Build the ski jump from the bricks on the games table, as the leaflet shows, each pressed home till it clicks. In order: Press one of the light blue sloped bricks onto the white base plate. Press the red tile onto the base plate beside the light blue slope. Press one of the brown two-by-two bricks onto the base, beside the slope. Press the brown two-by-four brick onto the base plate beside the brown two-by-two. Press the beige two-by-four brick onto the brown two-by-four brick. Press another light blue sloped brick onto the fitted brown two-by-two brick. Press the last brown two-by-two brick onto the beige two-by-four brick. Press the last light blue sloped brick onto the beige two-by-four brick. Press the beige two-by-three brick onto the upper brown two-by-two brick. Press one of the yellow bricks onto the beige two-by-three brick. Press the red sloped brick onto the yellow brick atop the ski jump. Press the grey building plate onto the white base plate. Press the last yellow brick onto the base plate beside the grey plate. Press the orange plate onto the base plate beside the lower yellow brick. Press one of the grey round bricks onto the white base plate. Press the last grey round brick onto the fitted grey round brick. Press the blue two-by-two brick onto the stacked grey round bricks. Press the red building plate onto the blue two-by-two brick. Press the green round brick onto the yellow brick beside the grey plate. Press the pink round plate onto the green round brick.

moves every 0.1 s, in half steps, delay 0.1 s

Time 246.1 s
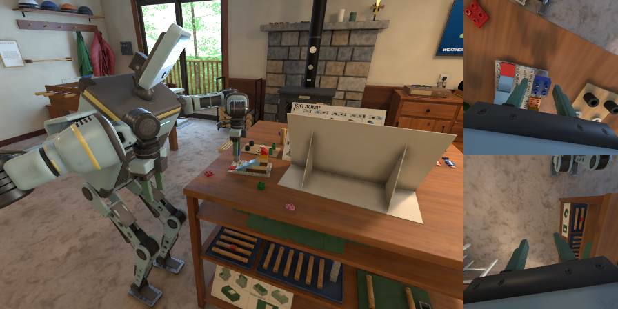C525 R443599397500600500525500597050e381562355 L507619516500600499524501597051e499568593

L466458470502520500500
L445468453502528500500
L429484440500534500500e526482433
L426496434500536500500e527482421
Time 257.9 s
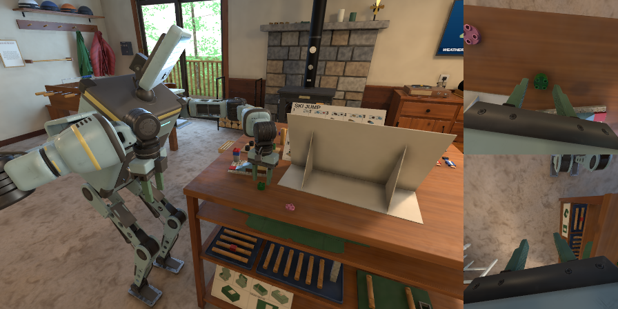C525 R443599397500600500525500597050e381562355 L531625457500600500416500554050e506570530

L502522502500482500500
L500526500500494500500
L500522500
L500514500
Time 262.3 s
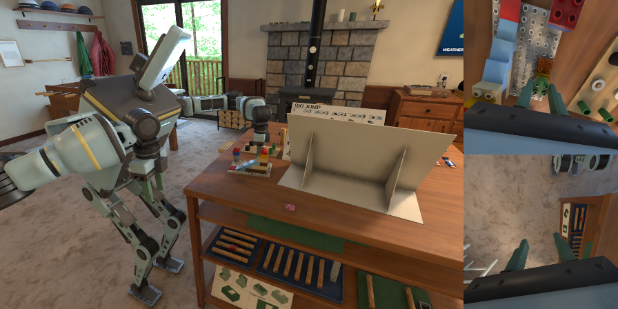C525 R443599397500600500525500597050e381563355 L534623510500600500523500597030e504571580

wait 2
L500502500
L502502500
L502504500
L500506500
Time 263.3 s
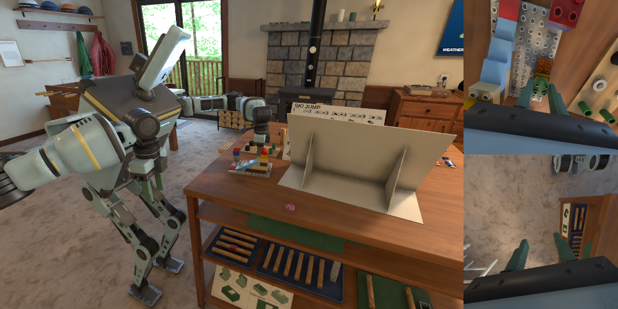C525 R443599397500600500525500597050e381563355 L535625510500600500523500597030e504572580

L500524502
hold
hold
L500512500
L500504500500500502520
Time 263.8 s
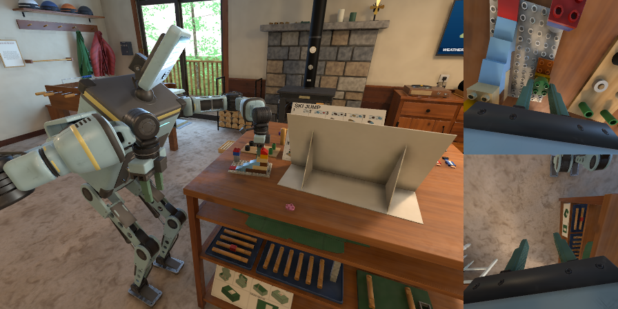C525 R443599397500600500525500597050e381563355 L535625510501600500523500597030e504572580

L500502500
hold
hold
L500496500
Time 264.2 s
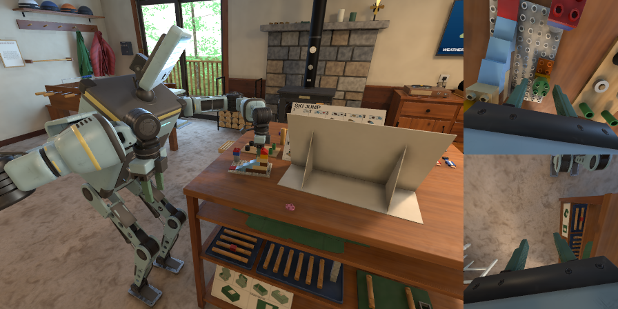C525 R443599397500600500525500597050e381563355 L535625510500600499523501597050e504572580

L500486500
L498470502500502500500
L483452511500518500500
L467438522502534500500e488472527
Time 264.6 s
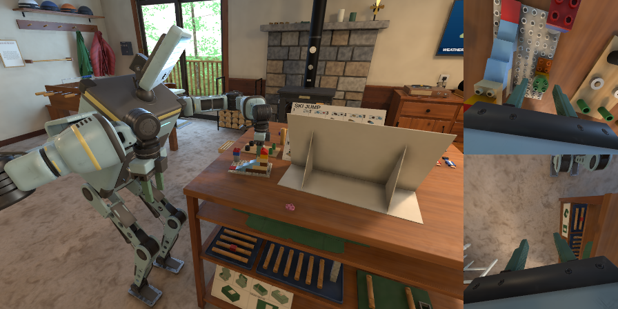C525 R443599397500600500525500597050e381563355 L534621510500600499525501597050e504571580

L446438535500546500500e482472541
L429448544500556500500e475480553
L421456551500558500500e471484558
L419458551500558500500
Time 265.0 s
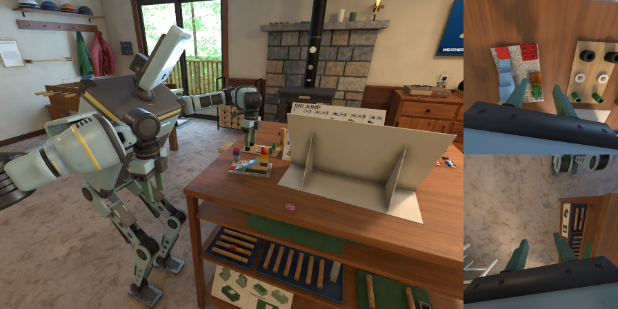C525 R443599397500600500525500597050e381563355 L521608518501600500559500581050e500566589

L423462548502554502500
L429468542502550502500
L448476531500536502500
L467486522500524502500
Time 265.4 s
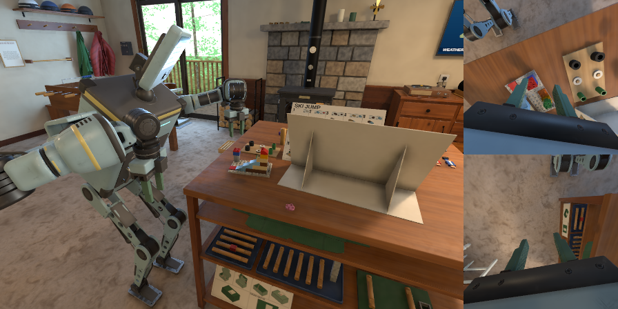C525 R443599397500600500525500597050e381562355 L505601527501600500585500553050e494564600

L485494511
hold
hold
hold
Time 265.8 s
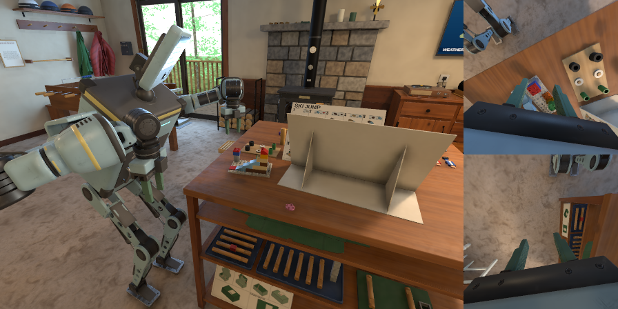C525 R443599397500600500525500597050e381562355 L502599530500600499588500547050e491564603

B500500499
B501496493
B502489480
B504481466
B505474455
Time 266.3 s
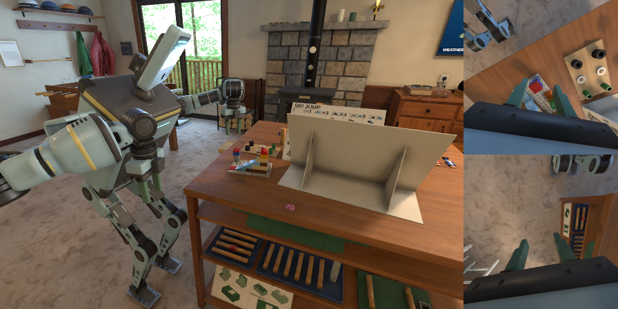C525 R440599394500600500527500596050e377562353 L503599525500600499589501545050e494564598

B505470447
B505468442
B506468441
B506469445
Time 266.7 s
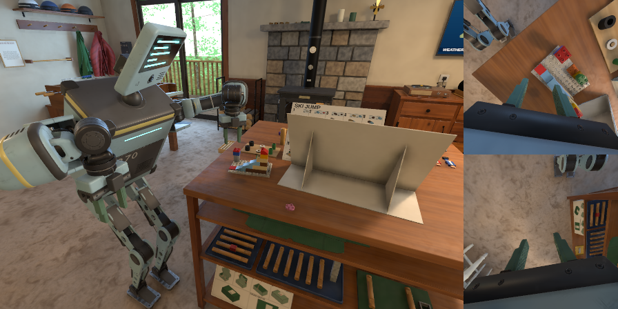C525 R419599373500600500542500591050e350562344 L501599494500600500595500530050e503564568

L500500500 B505473452
B503480463
B502487476
B501494489
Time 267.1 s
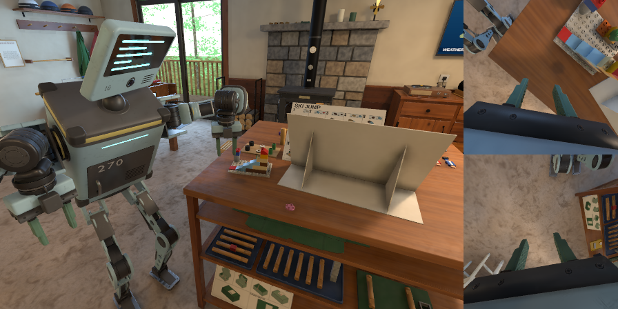C525 R396600357500600501554499584050e324562339 L495599464500600500599500516050e508564538

hold
hold
hold
hold
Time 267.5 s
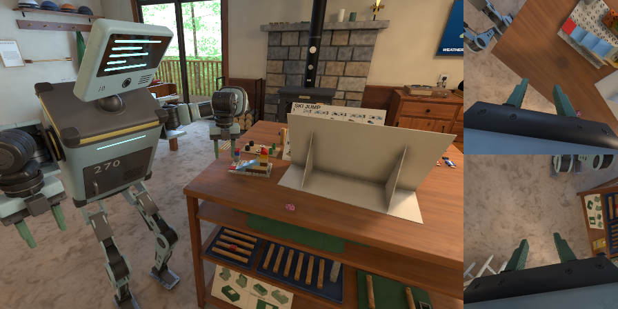C525 R393599356500600500556500583050e320562338 L494599461500600500599500514050e509564534

hold
L512504492
L526508484
L547516469
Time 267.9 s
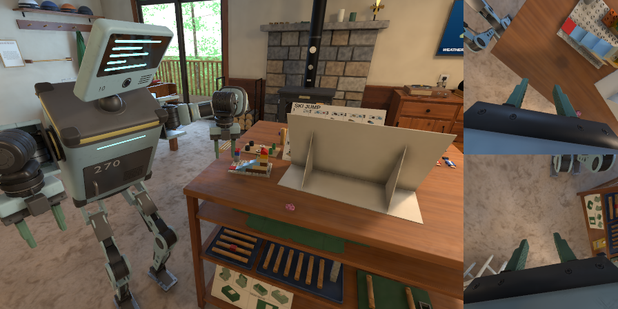C525 R393599356500600500556500583050e320562338 L495599460500600500599500514050e509564534

L564522456
L578526448
L584528446e511504451
L586530445
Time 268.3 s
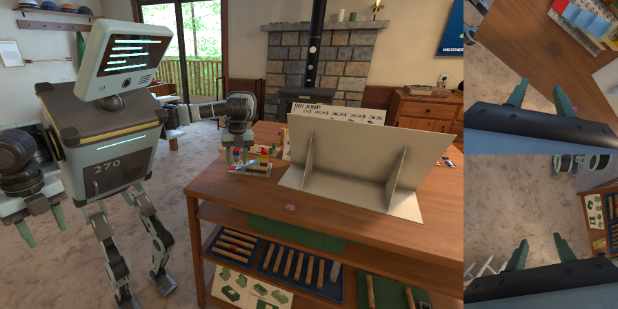C525 R393599356500600500556500583050e320562338 L508604452499600500599501514050e511566527

L587528443
L587528443
L587528443
L587530443499502498500e501504427
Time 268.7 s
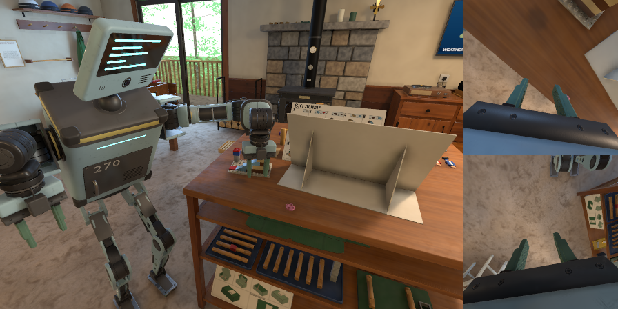C525 R393599356500600500556500583050e320562338 L527610440499600500599501514050e513568514

L585532443e498504421
L578536448e495508418
L568544455e490514426
L549548469
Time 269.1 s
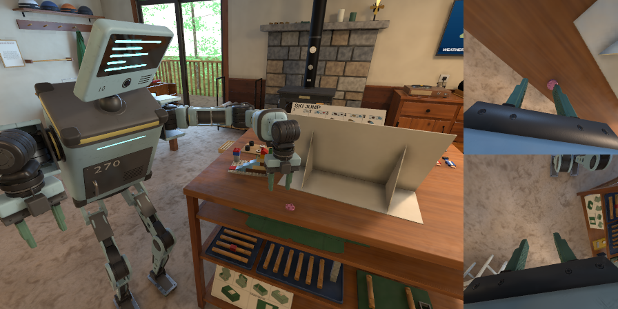C525 R393599356500600500556500583050e320563338 L545617429499600500599501513050e512570497

L530550481
L514540490
L503526497
L502512499
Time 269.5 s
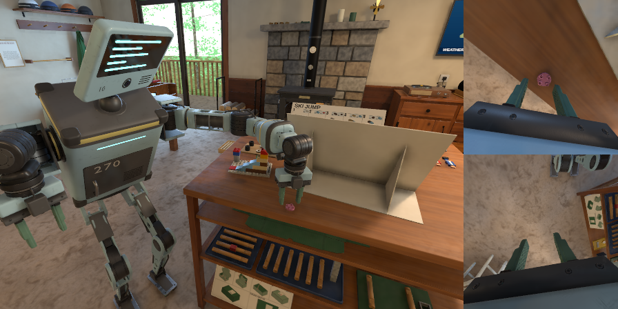C525 R393599356500600500556500583050e320563338 L552627424500600500599500513050e511574488

L500504500
hold
L500500500
hold
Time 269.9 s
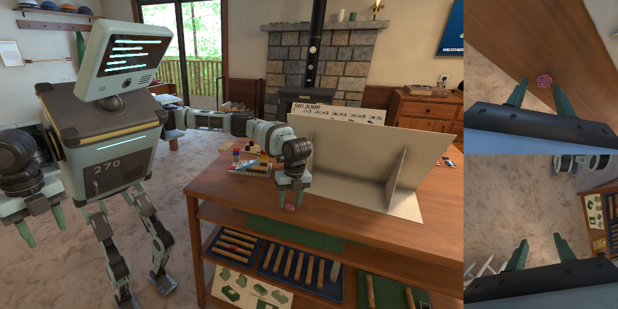C525 R393599356500600500556500583050e320563338 L552629424500600500599500513050e511575489

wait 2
L503502503500498500500
L506504505500496500500
L508506506
L506508507500496500500
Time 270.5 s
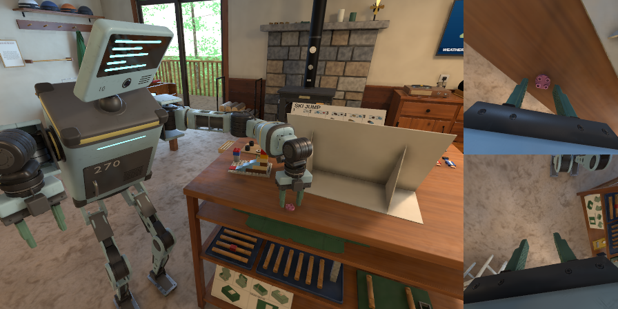C525 R393599356500600500556500583050e320563338 L553629425500600500599500515050e511575489

L503510503
L502512501
L500512500
L500512500
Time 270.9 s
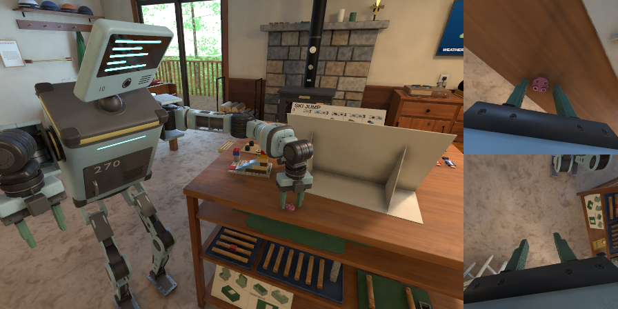C525 R393599356500600500556500583050e320563338 L554632425500600500599500517050e511576489

L500510500
L499510498
L499512498
L500500500
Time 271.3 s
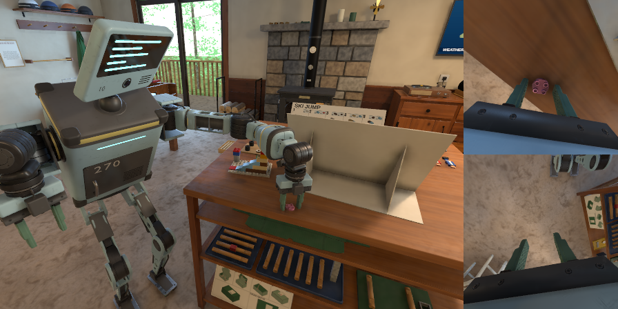C525 R393599356500600500556500583050e320563338 L554633425500600500599500517050e511577489

hold
hold
hold
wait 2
L500496500
